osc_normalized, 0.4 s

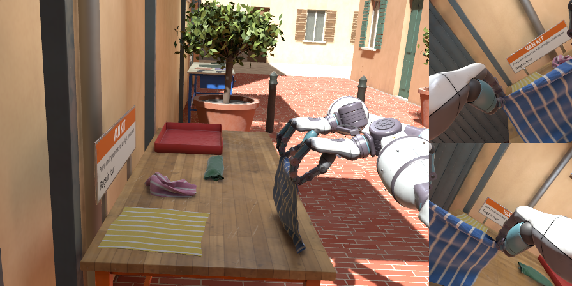R 717 -158 1071, 52 0 -85, 85 0 52, 0, tips 20 52 152, 28 68 154, 6 66 153. L 718 95 1072, 52 1 -85, -85 0 -52, 0, tips 22 -52 151, 30 -70 154, 6 -68 152. Base. Camera 963 1219 1459, -1 -97 -26, -100 -1 4

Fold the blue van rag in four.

[0.236, 0.003, -0.200, 0.002, 0.149, 0.001, 1.00, 0.000, 0.000, 0.000, 0.000, 0.000, 0.000, 0.000, 0.000, 0.000, 0.236, 0.005, -0.197, -0.001, 0.140, 0.002, 1.00, 0.000, 0.000, 0.000, 0.000, 0.000, 0.000, 0.000, 0.000, 0.000, 0.000, 0.000, 0.000]
